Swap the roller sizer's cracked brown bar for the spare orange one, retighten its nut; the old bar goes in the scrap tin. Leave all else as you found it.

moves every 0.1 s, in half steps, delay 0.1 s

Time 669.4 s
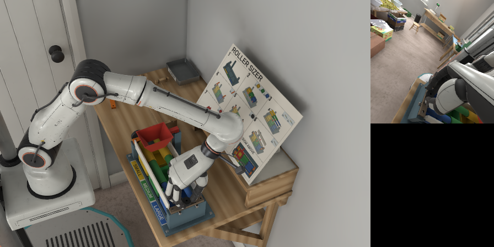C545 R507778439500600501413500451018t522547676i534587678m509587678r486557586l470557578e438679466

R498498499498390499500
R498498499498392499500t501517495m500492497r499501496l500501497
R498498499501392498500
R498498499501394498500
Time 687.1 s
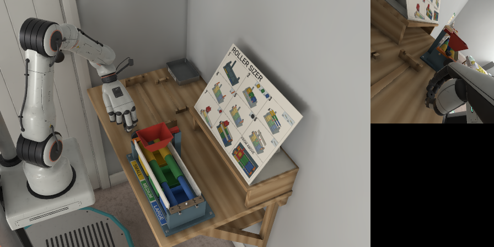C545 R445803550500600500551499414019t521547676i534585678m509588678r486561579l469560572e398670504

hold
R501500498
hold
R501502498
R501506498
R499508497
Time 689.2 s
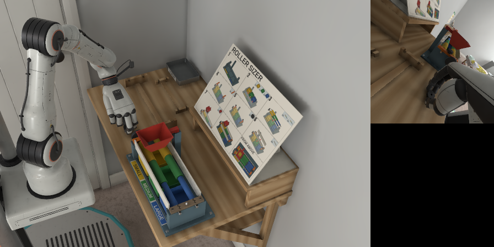C545 R445805550500600500550500414021t521545676i534586678m509589678r486561579l469560572e399671506

Rt500499500i500502500m500502500
Rt500497500i500504500m500504500
Rt500491500i500508500m500507500r500500504l501498505
Rt500490500m500505500r500498505l500499505
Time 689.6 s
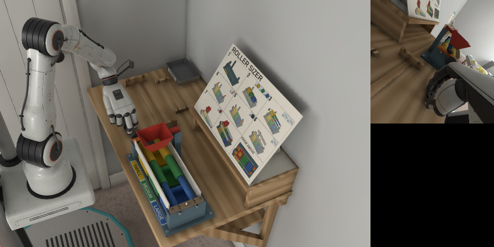C545 R445806550500600500550500414026t521543676i534589678m509592678r486561579l469560572e399671506

Rt500492500m500502500r500497510l500498506
Rt500498500r500499506
R500486500t500501500i499501500r500500505l502497505
R501468498t500502500r500500503l502498504
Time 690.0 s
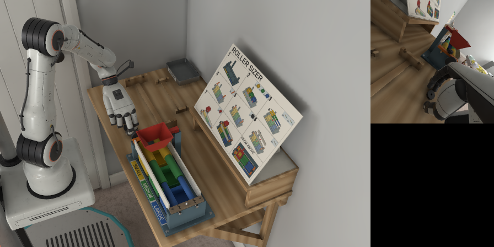C545 R445806550500600500550500414041t521534676i534596678m509597678r486558589l469557579e399671506

R501448498r500500503l501499504
R500432494r500499502
R505414489r500499502l500500502
R510402480
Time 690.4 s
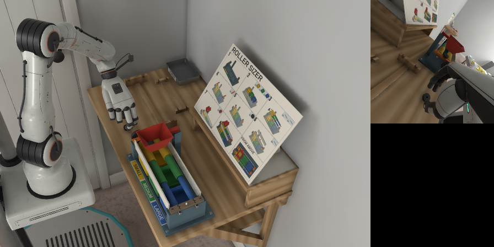C545 R445795550500600500550500414039t521536676i533596678m509597678r486558592l470555583e396668499

R517402470500502500500
R521406459
R529416447498502499500
R535422437498502499500
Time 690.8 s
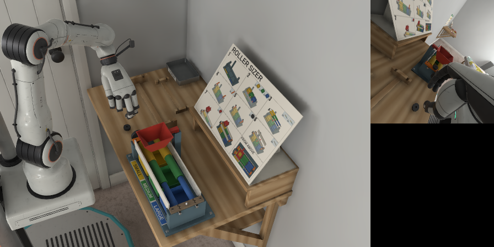C545 R448775544500600501550501413039t521536676i533597678m509597678r486557594l470555585e392664485

R539434427
R541442422498502499500
R544452416498504499500
R548460412
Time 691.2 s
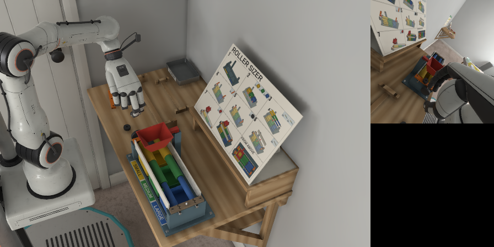C545 R456760530500600501549501413039t521536676i533597678m509597678r486557594l470555585e386662471

R549472408
R549478408496502498500
R550484406
R552490407496502498500
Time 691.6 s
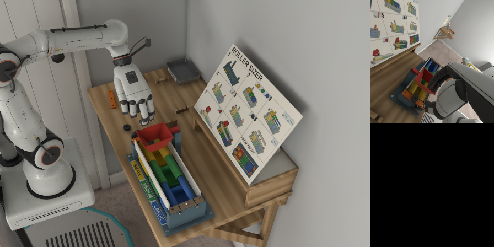C545 R467753510499600501548502412039t521536676i533597678m509597678r486557594l470555585e379663463

R553496405
R551500404497504497500
R551506404
R550510406
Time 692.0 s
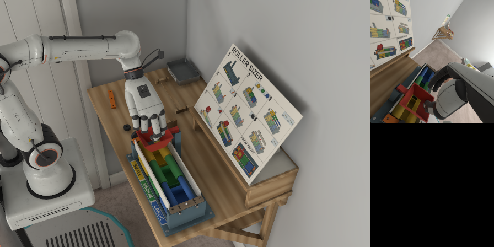C545 R478752490499600501546501411039t521536676i533597678m509597678r486557594l470555585e374664463

R550514406496502498500
R549518408
R551522409499504497500
R549526408
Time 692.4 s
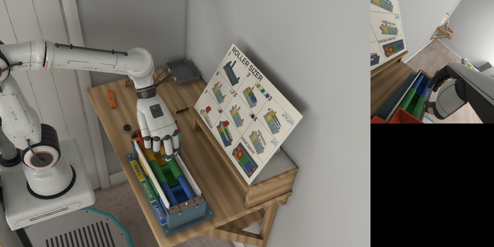C545 R489755471499600501545501411039t521536676i533597678m509597678r486557594l470555585e375663467

R549534410
R548538412
R541542422497502497500
R535544432
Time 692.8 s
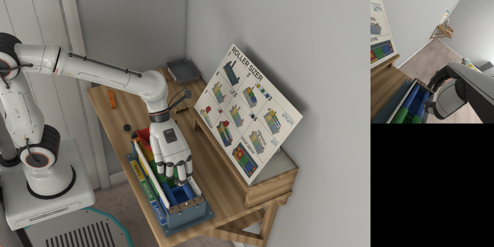C545 R499761452499600502544502410039t521536676i533597678m509597678r486557594l470555585e384662470

R527542451
R519538465497502497500
R511532479
R505526489
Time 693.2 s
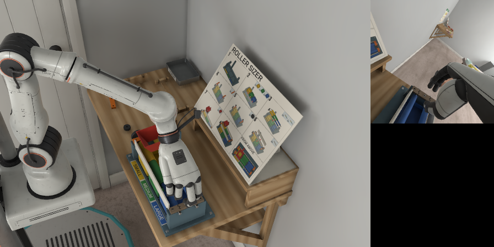C545 R506770440499600501544501410039t521536676i533597678m509597678r486557594l470555585e393663470

R502516496
hold
hold
hold
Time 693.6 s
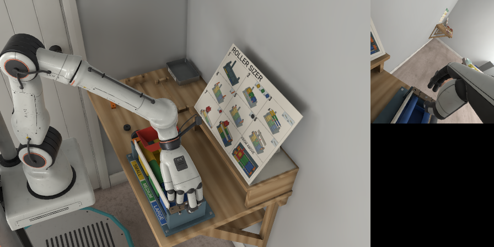C545 R507774439500600501543500410039t521536676i533597678m509597678r486557594l470555585e396663470

hold
R498506499
R498516499
R497524501
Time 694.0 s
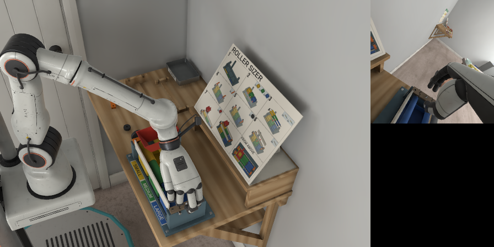C545 R506775439500600500543500410039t521536676i533597678m509597678r486557594l470555585e396663470

R497528501
R497526501
R498522499
R498514499
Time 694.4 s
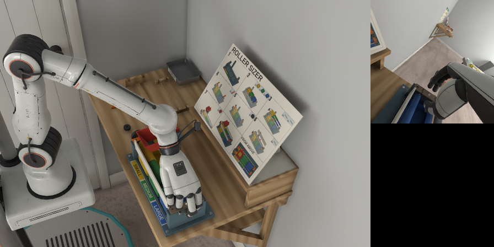C545 R506781439500600500543500410039t521536676i533597678m509597678r486557594l470555585e398663470

R498508499
R500504500
hold
hold
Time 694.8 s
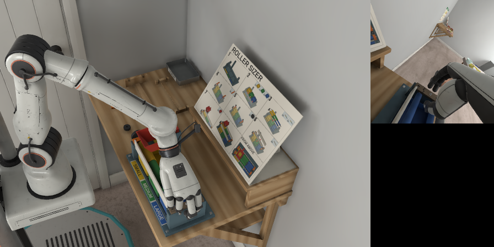C545 R506783439500600500543500410039t521536676i533597678m509597678r486557594l470555585e400663470

Rt500502500i500498500m500497500
Rt500507500i500492500m500491500
Rt500511500i500488500m500488500
Rt500510500i500488500m500488500
Rt500509500i500495500m500494500
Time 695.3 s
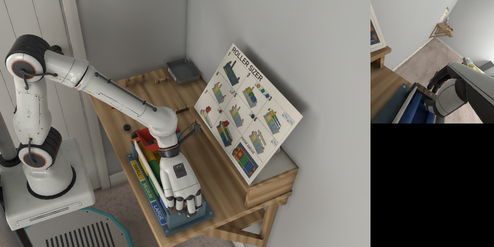C545 R506783439500600500543500410025t521542676i533589678m509588678r486557594l470555585e400663470

Rt500498500i500499499m500499499
R497500501t501504498i499497498m499496497r500500498l500500498
Rt501505498r500500496l501501496
Rt501509498i500494499m500494498r500500496
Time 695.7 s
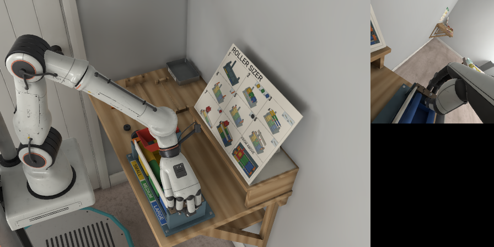C545 R506783439500600500543500410018t521546676i533585678m509585678r486557593l470555584e400663470

Ri500494499m500493498r500500496l501501496
Rt501509498r500500496l500501497
Rt501510497i499494498r500501496l500501497
Rt501511497i499493498m499493497r500501497l500501497
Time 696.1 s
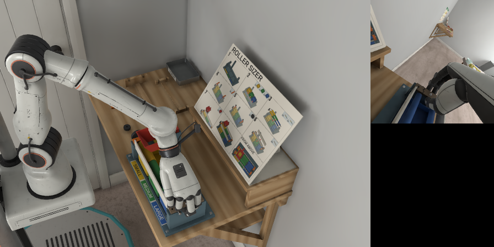C545 R506782438500600500543500410016t521547676i534584678m509584678r486557588l470557579e400663470

Rt501512497m499492497r499501497l500501497
R499496502t501513496r499501497
R499494502t501514496i498492498m500491497l500501498
R497490501t501515495i498491497m500491496r500502498
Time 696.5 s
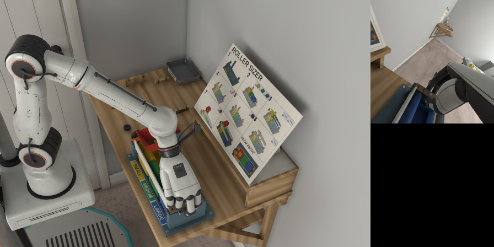C545 R506782439500600500543500410015t521547676i534584678m509584678r486558583l469558575e400663470

R497486501
R499480502t501516495m499490495r500502498l500500498
R500476500
R500476500
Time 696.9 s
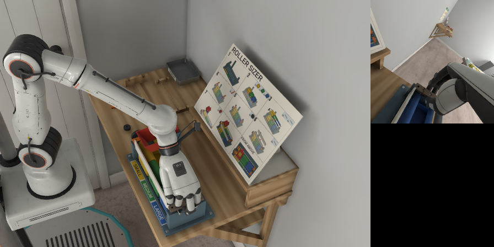C545 R506780439500600500543500410014t522548676i534584678m509584678r486560581l469559574e398663470

R499480502
hold
R500496500m499491496r500501499l501501500
hold
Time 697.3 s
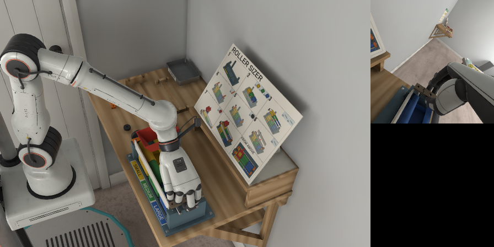C545 R506776439500600500543500410014t521548676i534583678m509583678r486561580l469559573e396663470

hold
R499480502500496500500
R498458506500494500500
R496438520500490500500
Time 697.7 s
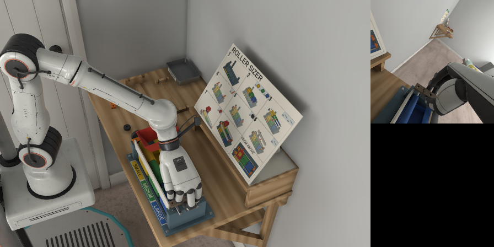C545 R506774439500600500545500411014t521548676i534584678m509584678r486562580l469560572e395663470

R495434537500486500500
R494434560500482500500
R493440584500480500500
R491452598502478501500
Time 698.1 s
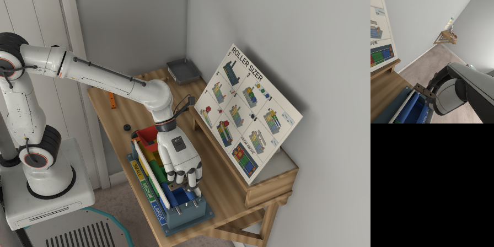C545 R505760449501600500554499416014t521548676i534584678m509584678r486562580l469560572e386662471

R491466605501476503500
R491478609501476503500
R490486611502476501500
R490494613504474502500
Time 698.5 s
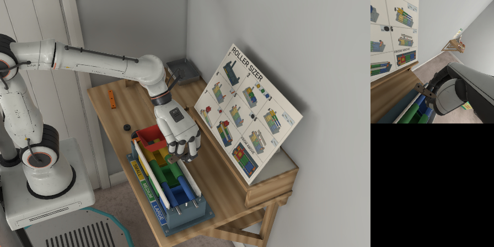C545 R503753472501600499568499427014t521548676i534584678m509584678r486562580l469560572e380663469

R490498611504474502500
R492502612504472502500
R490506611504472502500
R490508611504472502500
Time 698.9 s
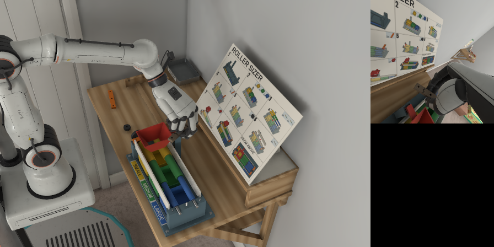C545 R501752496500600499581499441014t521548676i534584678m509584678r486562580l469560572e381663468

R493510610504472502500
R492514612504470500500
R493518610504470500500
R493516610502472501500
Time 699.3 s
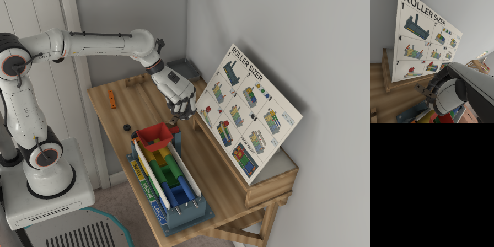C545 R499755520500600499592499460014t521548676i534584678m509584678r486562580l469560572e386662470

R493518610502472501500
R493522610504470500500
R493524610504470500500
R496524609504470502500
